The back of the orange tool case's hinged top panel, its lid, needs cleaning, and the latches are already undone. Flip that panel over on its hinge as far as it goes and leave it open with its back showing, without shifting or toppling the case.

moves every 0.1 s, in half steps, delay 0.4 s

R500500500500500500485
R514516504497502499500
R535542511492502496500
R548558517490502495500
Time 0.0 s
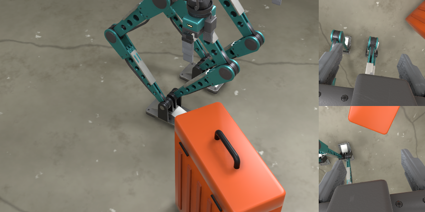C547 R522743532500600500443500418094e458662559 L594745600500600500443500418094e624698667

R548558517488504496500
R545556514488504496500e502648489 Le500500500
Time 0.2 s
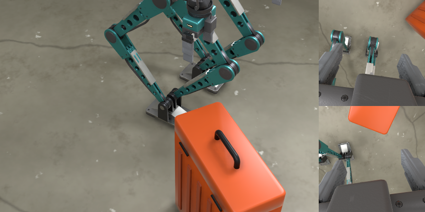C547 R522743532500600499443500418089e458662559 L594745600500600500443500418094e624698667

R549564513486504496500
R560574515482506496500
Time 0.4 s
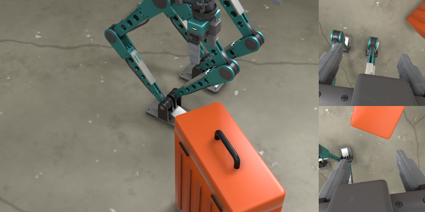C547 R527749534502600496443498418079e459667556 L594745600500600500443500418094e624698667

R563582517480506498500
R563584512477506501500
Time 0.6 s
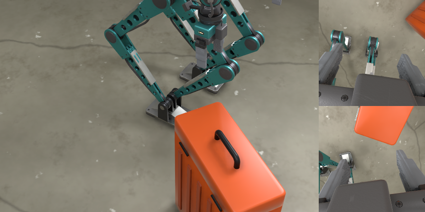C547 R532755536503600492441495419079e460679554 L594745600500600500443500418094e624698667

R560586509474508505500
R556586509471508508500
